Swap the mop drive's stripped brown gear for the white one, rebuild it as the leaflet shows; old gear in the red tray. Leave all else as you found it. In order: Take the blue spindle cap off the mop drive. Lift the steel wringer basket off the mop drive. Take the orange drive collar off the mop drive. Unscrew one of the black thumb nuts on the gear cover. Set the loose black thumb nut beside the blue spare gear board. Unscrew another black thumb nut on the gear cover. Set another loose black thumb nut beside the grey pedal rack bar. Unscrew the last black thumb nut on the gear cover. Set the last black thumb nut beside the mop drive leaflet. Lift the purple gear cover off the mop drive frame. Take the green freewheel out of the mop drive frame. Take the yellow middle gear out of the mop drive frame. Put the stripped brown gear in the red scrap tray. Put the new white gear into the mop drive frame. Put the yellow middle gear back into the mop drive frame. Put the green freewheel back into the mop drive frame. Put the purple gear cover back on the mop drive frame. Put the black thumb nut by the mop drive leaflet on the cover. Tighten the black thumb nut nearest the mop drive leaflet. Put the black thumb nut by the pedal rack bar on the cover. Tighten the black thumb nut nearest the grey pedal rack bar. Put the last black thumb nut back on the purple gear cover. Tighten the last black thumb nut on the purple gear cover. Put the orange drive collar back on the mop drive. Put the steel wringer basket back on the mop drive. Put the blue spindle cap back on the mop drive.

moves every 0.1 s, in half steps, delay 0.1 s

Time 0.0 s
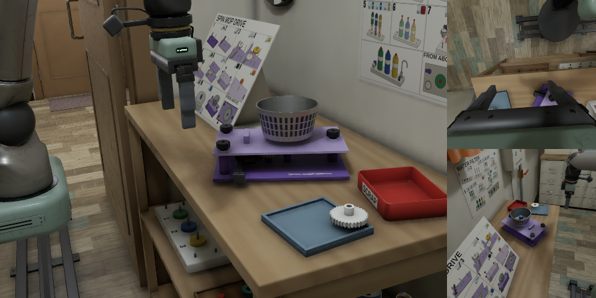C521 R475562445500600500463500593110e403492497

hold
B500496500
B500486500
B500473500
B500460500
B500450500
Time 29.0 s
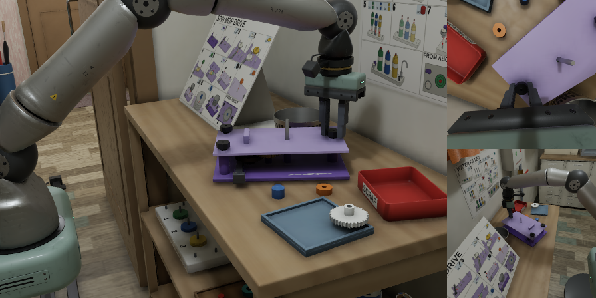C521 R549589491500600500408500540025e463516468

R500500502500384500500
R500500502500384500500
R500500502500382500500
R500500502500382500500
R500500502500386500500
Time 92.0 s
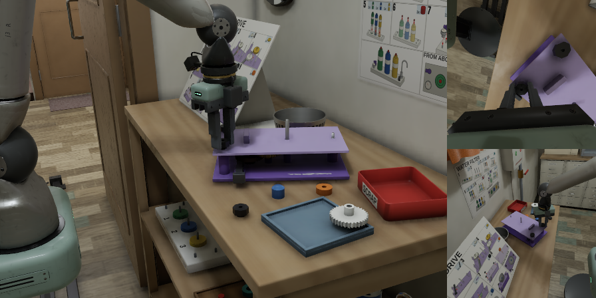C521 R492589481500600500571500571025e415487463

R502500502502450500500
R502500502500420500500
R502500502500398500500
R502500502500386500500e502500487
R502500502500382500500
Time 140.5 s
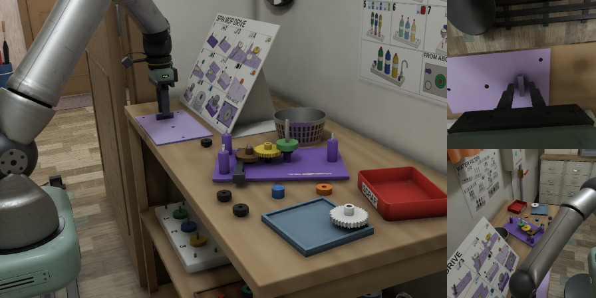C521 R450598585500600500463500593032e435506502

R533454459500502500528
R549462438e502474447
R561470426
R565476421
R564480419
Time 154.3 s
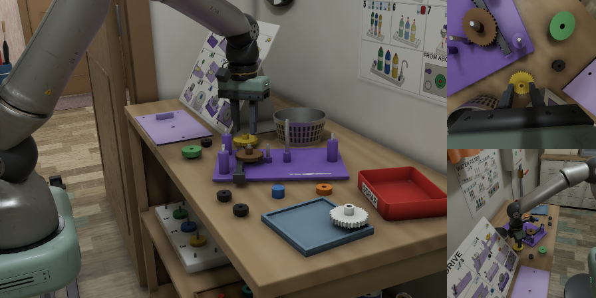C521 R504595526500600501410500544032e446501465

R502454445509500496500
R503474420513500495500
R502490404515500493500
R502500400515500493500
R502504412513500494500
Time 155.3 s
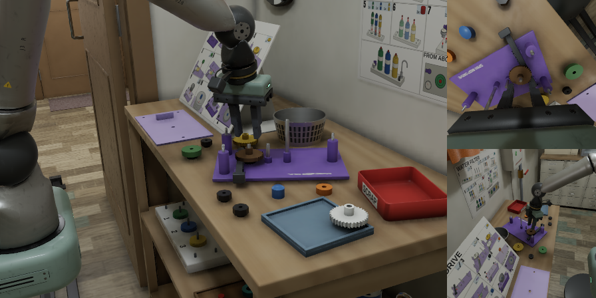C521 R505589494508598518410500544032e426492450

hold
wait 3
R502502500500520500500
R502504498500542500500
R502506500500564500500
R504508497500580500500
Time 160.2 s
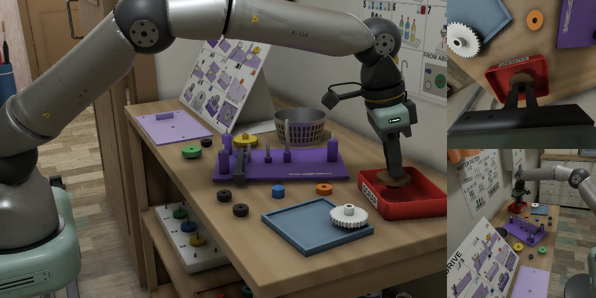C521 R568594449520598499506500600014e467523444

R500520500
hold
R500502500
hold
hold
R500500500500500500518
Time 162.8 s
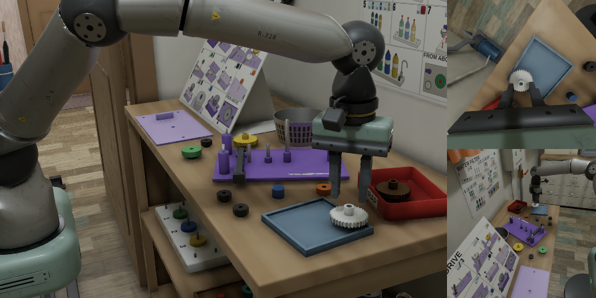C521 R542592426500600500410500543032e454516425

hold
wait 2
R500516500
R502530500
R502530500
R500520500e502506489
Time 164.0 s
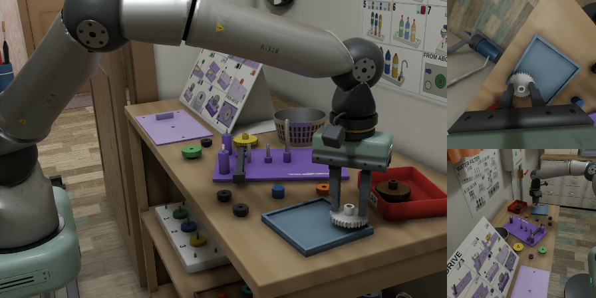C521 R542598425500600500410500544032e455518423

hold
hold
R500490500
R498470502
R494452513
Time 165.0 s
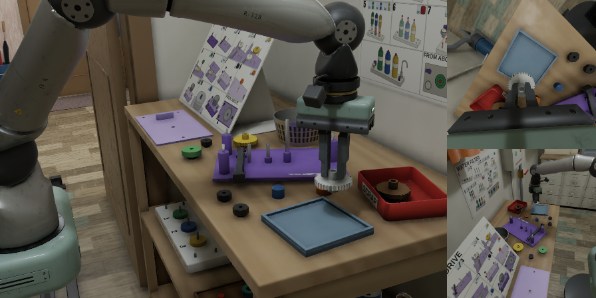C521 R535585439500600500411500545015e446506432

R451498588
R451498588500504502500e471474530
R452496590
R453498588500504500500
R453498588500504500500
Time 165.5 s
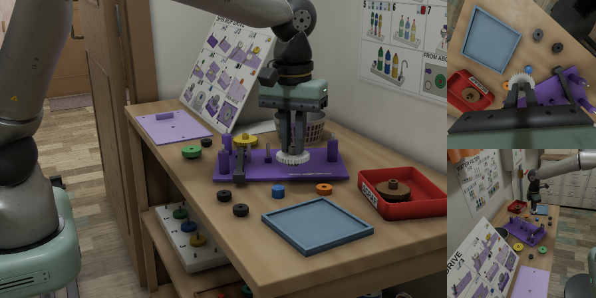C521 R523585461500600500412500548015e439500439

R453498588502504500500
R453496588502504500500
R453496586
R459498575500502502500
R469498555
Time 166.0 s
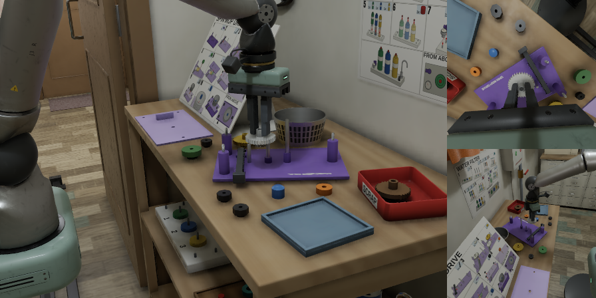C521 R510584485500600500414500551015e432494450

R483500532500502500500
R494500513
hold
hold
hold
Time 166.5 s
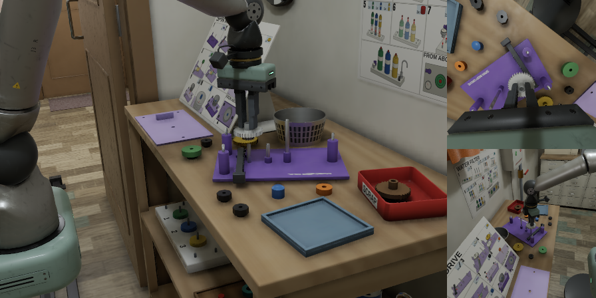C521 R505584493500600500415500552015e431493453

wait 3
R500502500
R500506500
R500512500
R500518500
R500522500e513506492
R500526500
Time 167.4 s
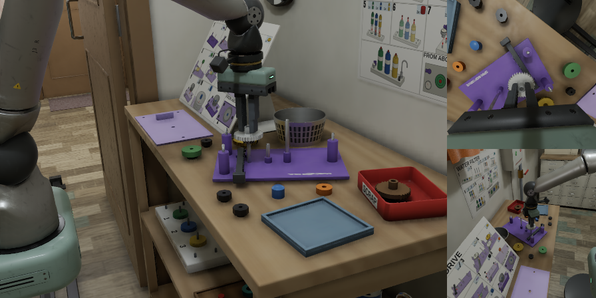C521 R505586493500600500415500552015e432494453

R500538500
R498548500
R500538500
R500522500
R500510498
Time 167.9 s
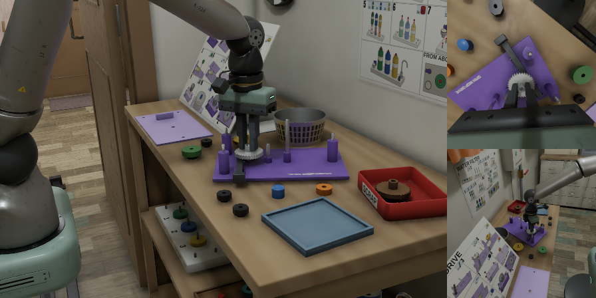C521 R505596493500600500415500552015e437496451

hold
hold
R500502500500500500517
hold
hold
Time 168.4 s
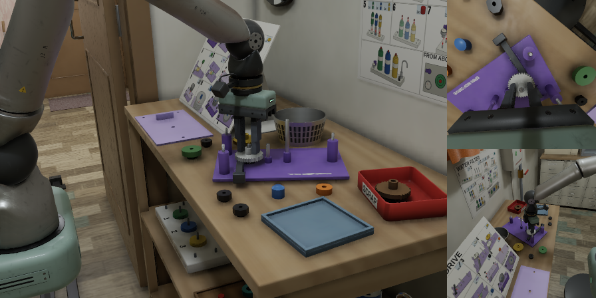C521 R505598493500600500415500552032e437496451

hold
R500488500
R500470500
R501454504
R500446510
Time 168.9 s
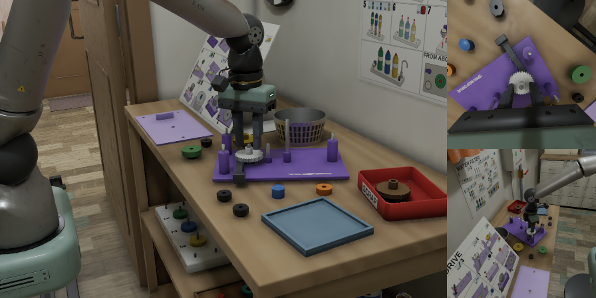C521 R505593493500600500415500552032e436496451

R499456529500498500500
R498478553500494500500
R499502571500494500500
R497522582500494502500
R498532588500492500500
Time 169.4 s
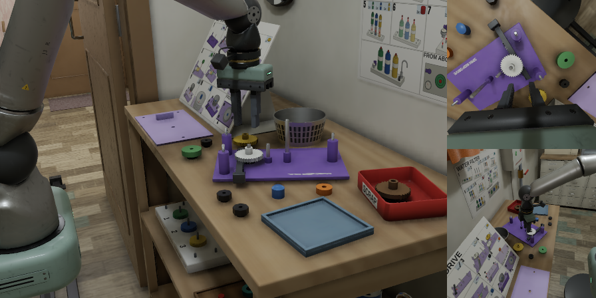C521 R505587506500600500413500549032e436495455

R498536588500492500500e551530531
R498532576500494500500
R500524555500494500500
R498512533
R500506512
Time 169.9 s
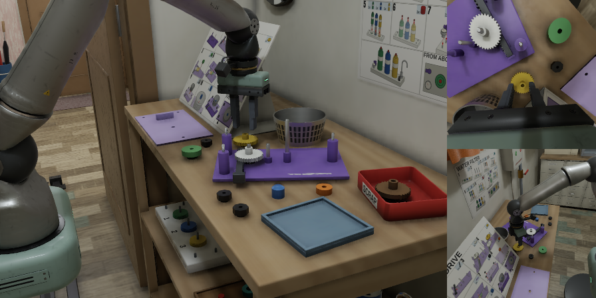C521 R504595526500600500410500544032e447502464

R500502502
hold
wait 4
R500514500
R500528500
R500528500
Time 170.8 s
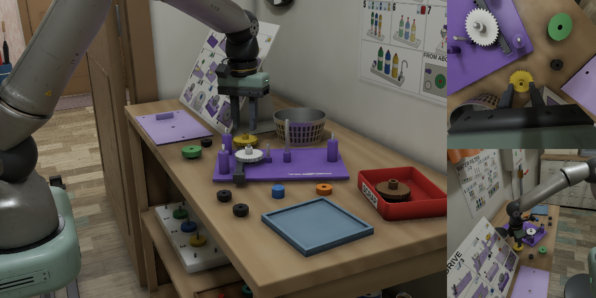C521 R504596527500600500410500544032e449503465

R500518500
R500510498
R500504500500500500468
hold
hold
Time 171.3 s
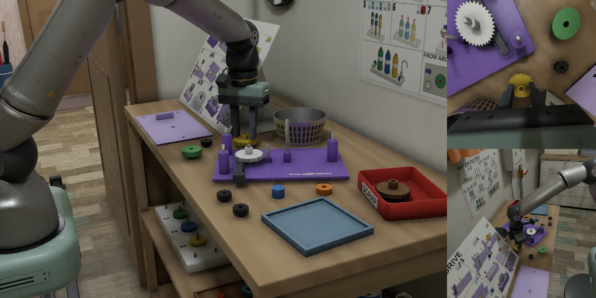C521 R504601527500600500410500544014e450504465

hold
R502496498
R501474496500502500500
R504450489500508500500
R510432466500522500500
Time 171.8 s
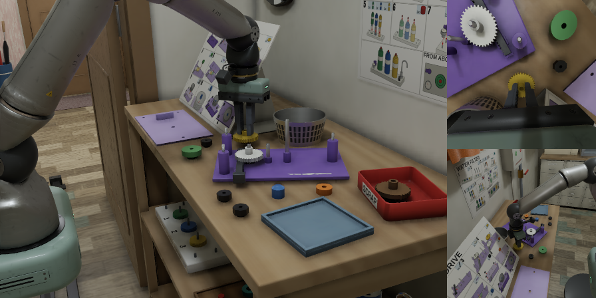C521 R505597526500600500411500545014e449504465

R520426441500538500500
R524432422500552500500
R528442411500558500500
R529448407500562500500e471484473
R528452409500560500500
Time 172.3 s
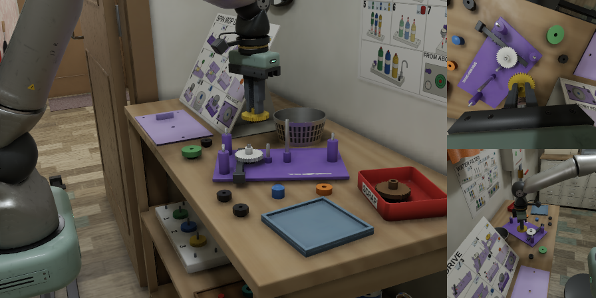C521 R511579507500600500438500579014e439497460

R523462429500548500500
R515474450498532500500
R507488474498516500500
R502496491
hold
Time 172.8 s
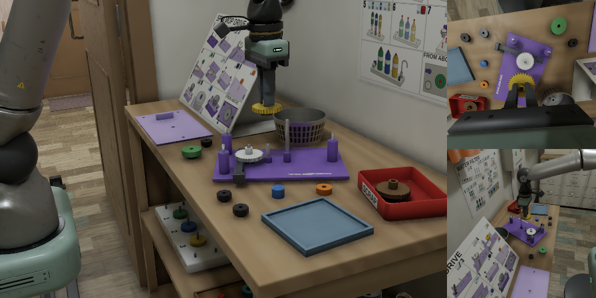C521 R515571493500600500467500594014e435495456

R500502502500500500500
hold
R500500500
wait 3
R500502500
R500508500
R500524500
R500540500
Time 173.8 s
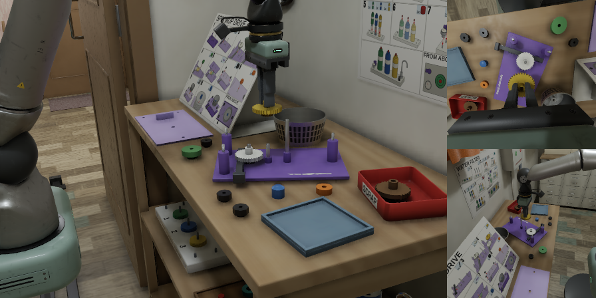C521 R515572493500600500467500594014e435495456

R500550500
R500554500
R500544500
R500530500
R500522500
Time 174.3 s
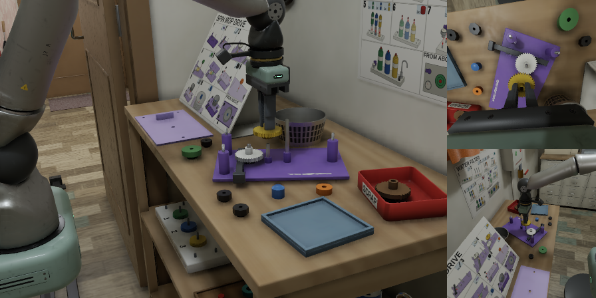C521 R515586493500600500467500594014e439497456

R500522500
R500528500
R500534500
R500530500
R500518500
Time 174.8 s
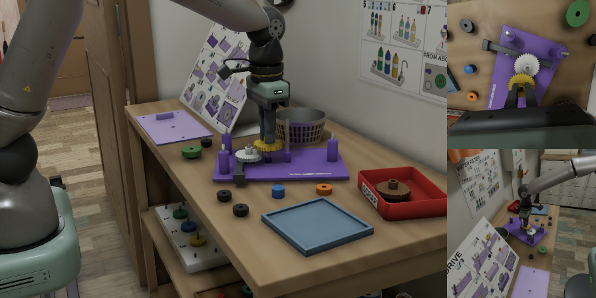C521 R515593493500600500467500594014e441498456

R500508500
hold
hold
R500502500500500500518
hold
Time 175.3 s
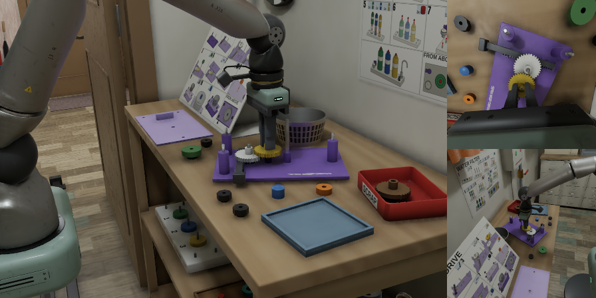C521 R515595493500600500467500594029e442499456

hold
hold
R500488500
R498470500
R487458506
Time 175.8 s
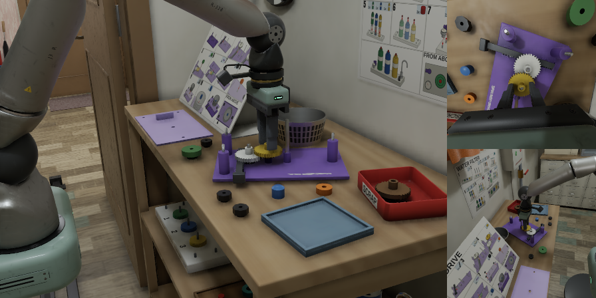C521 R515592493500600500467500594032e440498456

R468458514
R446464524500500500528
R423474535
R410484541
R406492542
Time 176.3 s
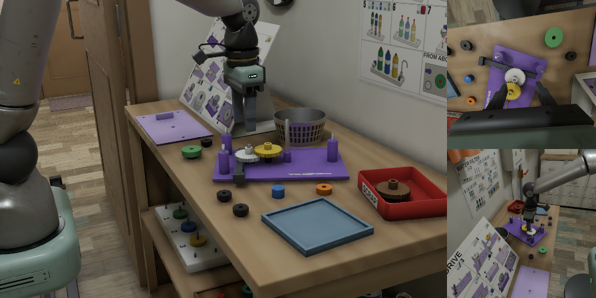C521 R498584500500600500467500594060e425491460

R406500542
R408508542
R419524537
R438546528
R463556517
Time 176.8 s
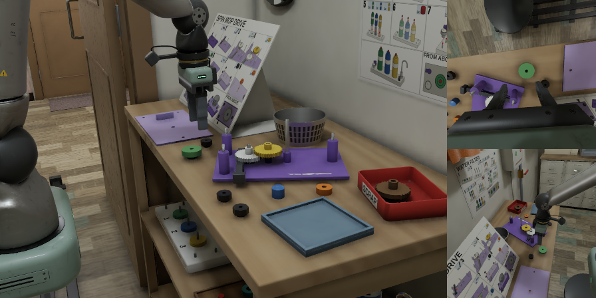C521 R476589510501600500467500594060e411487464

R481554510
R494538503e527506493
hold
R500502498
hold
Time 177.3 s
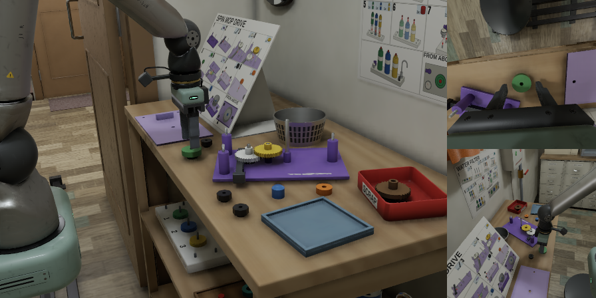C521 R473597511500600500467500594060e416488463

hold
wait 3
R502514500
R502528500
R502528502
R500520500
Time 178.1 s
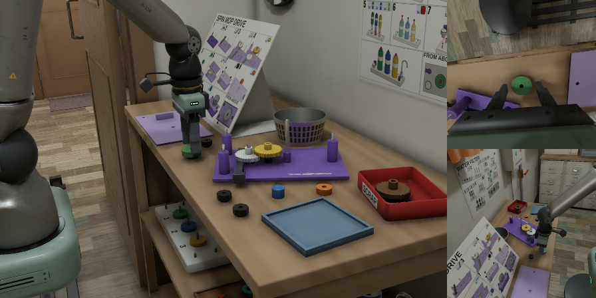C521 R474602512500600500467500594060e419489463

hold
hold
R500500500
R500500500500500500460
R500500500500500500460
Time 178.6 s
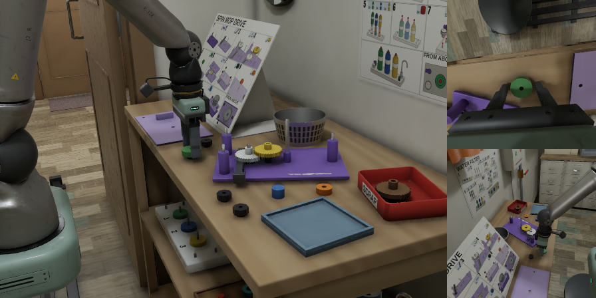C521 R474603511500600500467500594060e420489463

R500500500500500500460
R500500500500500500490
R500486500500500500490
R502462498500500500490
R510444486
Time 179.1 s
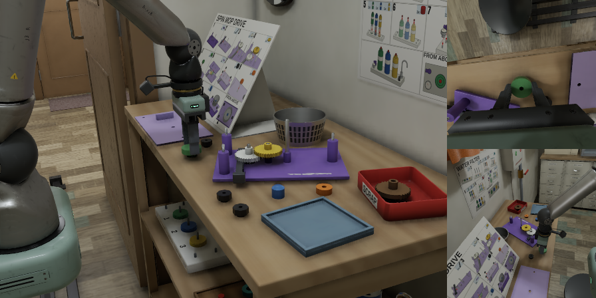C521 R474599511500600500467500594042e417488463

R521436472
R530444464
R532462464
R546470463
R568466461
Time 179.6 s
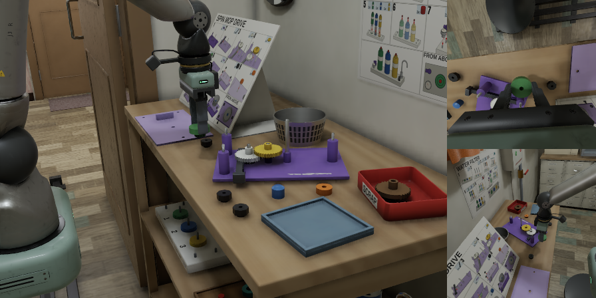C521 R481587503500600500467500594042e411487462

R585462464
R593458473
R598458478
R600460481
R599466484
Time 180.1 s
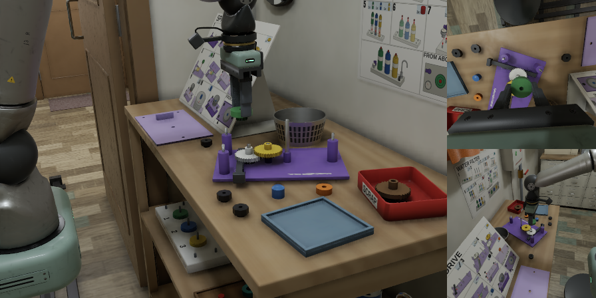C521 R505575495500600500467500594042e425491458

R595474486e579538485
R577490490
R548512493
R520518498
R508510499
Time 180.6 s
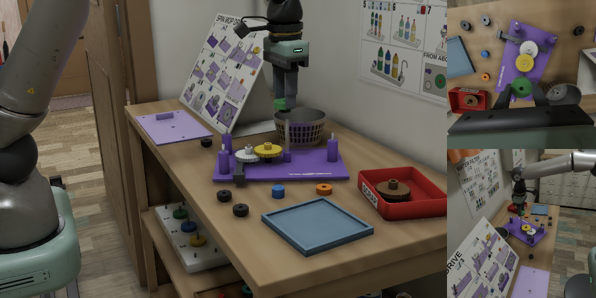C521 R525573492500600500467500594042e443499455

hold
hold
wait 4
R498502500
R498506502
R500512502
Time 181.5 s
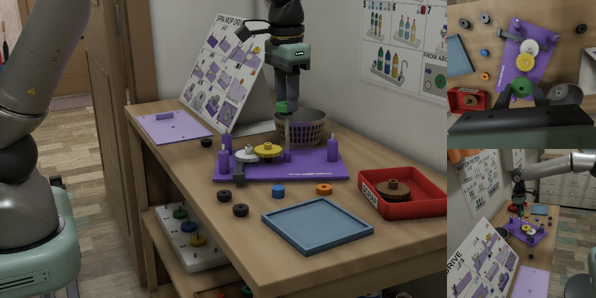C521 R525574492500600500467500594042e444500455

R500518500
R500522498
R500528500
R500544500
R500556500
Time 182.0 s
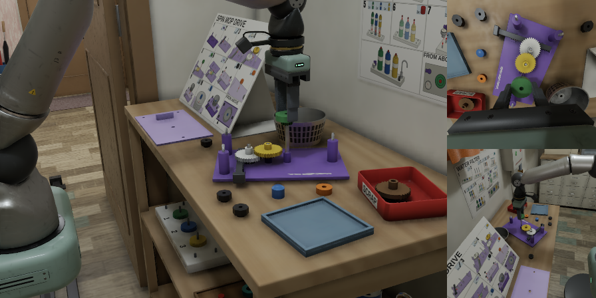C521 R525580492500600500467500594042e445501455

R500560500
R500554500
R500538500
R500524500
hold
